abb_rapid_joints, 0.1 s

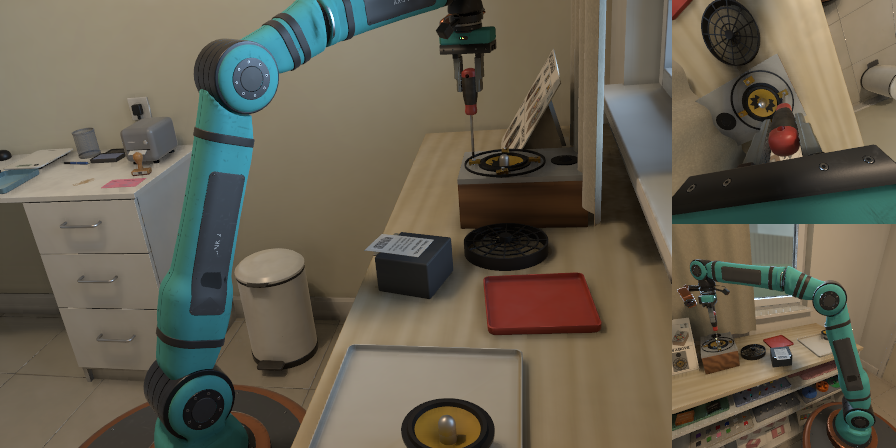R joints -52 17 69 0 94 -27, 534 597 302, 0 0 -100, -98 19 0, 31. Camera 740 -870 641, -33 86 -39, 94 30 -13
MoveAbsJ [-51.6,16.8,69.1,-0.1,94.1,-27.2], vmax, fine, tool0;
g_MoveTo 31.5;

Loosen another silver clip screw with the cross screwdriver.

MoveAbsJ [-51.6,16.8,69.8,-0.1,93.5,-28.0], vmax, fine, tool0;
g_MoveTo 21.7;
